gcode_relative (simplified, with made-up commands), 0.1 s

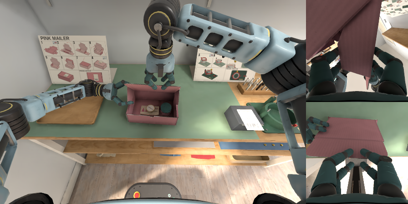R 459 -21 1078, 18 -1 -98, -2 -100 1, 14, tips 19 -15 131, 19 15 131, -19 15 131, -19 -15 131. L 520 107 945, -12 -99 -8, 77 -14 63, 63, tips 18 40 131, 19 -39 131, -19 -38 131, -19 41 131. Base. Head 0 51. Camera 130 1 1371, 63 0 -78, 0 -100 0

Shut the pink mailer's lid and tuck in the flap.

T1 G91 G1 X-1.8 Y14.3 Z-6.5 A0.0 B-0.3 C0.0 S14.1
T2 G91 G1 X0.0 Y0.0 Z0.0 A0.0 B0.0 C0.0 S48.4
